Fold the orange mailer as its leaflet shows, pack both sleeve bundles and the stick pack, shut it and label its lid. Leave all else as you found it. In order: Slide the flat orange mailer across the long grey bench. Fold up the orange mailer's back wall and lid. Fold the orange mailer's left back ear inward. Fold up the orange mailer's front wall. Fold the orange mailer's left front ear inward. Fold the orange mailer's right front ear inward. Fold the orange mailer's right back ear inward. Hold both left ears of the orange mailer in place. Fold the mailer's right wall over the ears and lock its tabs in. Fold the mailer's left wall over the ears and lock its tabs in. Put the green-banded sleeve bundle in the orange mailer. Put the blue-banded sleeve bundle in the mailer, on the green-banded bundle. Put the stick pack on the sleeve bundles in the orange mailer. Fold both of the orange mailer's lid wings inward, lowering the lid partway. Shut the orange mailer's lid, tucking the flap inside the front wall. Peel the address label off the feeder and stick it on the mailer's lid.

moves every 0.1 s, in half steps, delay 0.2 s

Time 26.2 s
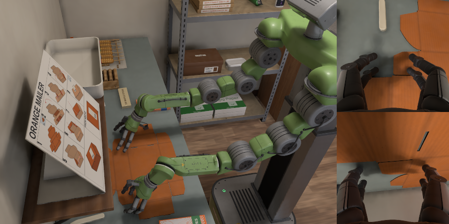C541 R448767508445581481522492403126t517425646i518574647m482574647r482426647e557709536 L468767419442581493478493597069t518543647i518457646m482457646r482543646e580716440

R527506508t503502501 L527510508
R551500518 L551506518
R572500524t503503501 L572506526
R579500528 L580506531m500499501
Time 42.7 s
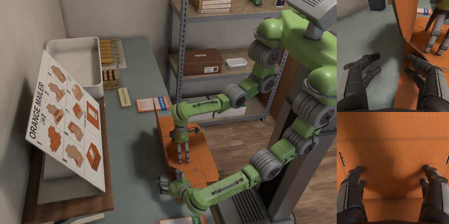C541 R524770495504600500520499402126t518425646i518574646m482575646r482423645e588713533 L507764449457549576588505546057t518537647i518464646m482464646r482536646e603722435

Rt500502501r500509504 L492496546495512509500t501487497i500519496m500519496r500481496
Rr500509504 L497496524t501500500i500499500m500499500r500501500
Rm500499500r500510504 L500498506
Lt500508502i500488502
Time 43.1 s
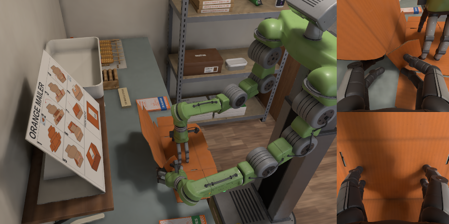C541 R524770495504600500520500402126t518426647i518574646m482575646r482424646e588713532 L506764458462550578592512537036t519528645i518476645m482477644r482524644e601722437

Lt500505502i500495501r500505501
Rm500498501r500511504
hold
Ri500500501 L500500500t500501500
Rm500497502r500511504 L501500498t499500499
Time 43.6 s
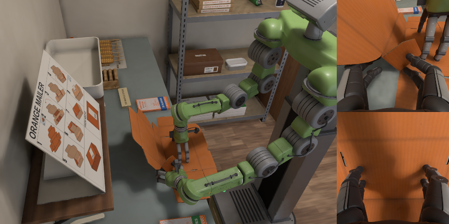C541 R524770495504600501520500402126t518426647i518574646m482575646r482424646e588713532 L506764458462549578592512537055t519536648i518465647m482466646r482534647e601722437

Rt501501500r500512504
Lt500499499
Rm500496501 Lt500499500
Ri500499500 L499500502t500498500
Rt500500499 L500500506t500495500i500503500m500502500r500497500
